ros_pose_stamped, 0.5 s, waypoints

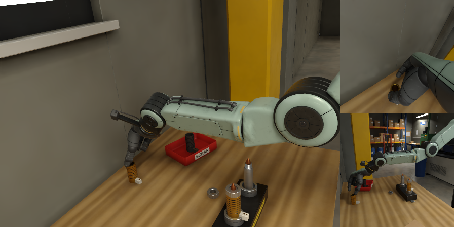R 895 -177 97, 42 19 -88, 42 -91 0, 30, tips 20 22 148, 20 90 150, 8 53 89, -13 48 79. Base. Camera 403 431 553, 44 -81 -39, -90 -43 -11
pose: {position: {x: 0.8951, y: -0.1774, z: 0.0973}, orientation: {x: -0.948, y: -0.208, z: -0.234, w: 0.050}}
gripper: {position: 0.0301}
thumb: {thumb_x: 0.0197, thumb_y: 0.0221, thumb_z: 0.1483}
index: {index_x: 0.0198, index_y: 0.0900, index_z: 0.1496}
middle: {middle_x: 0.0080, middle_y: 0.0526, middle_z: 0.0895}
ring: {ring_x: -0.0133, ring_y: 0.0483, ring_z: 0.0793}
base: {forward: 0.0000, left: 0.0000, turn_left: 0.000}

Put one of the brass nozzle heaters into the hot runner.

pose: {position: {x: 0.8945, y: -0.1783, z: 0.0600}, orientation: {x: -0.948, y: -0.207, z: -0.234, w: 0.050}}
gripper: {position: 0.0296}
thumb: {thumb_x: 0.0197, thumb_y: 0.0220, thumb_z: 0.1484}
index: {index_x: 0.0193, index_y: 0.0900, index_z: 0.1496}
middle: {middle_x: 0.0080, middle_y: 0.0528, middle_z: 0.0896}
ring: {ring_x: -0.0134, ring_y: 0.0488, ring_z: 0.0788}
